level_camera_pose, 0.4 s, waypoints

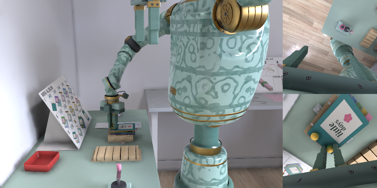R -140 469 1220, -1 100 0, 86 0 -52, 18. L 10 29 638, 0 100 0, -24 0 97, 110. Base. Camera 1321, 0 25 97, 100 1 0
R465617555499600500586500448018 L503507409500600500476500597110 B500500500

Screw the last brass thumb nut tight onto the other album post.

R465617555499600499515500401000
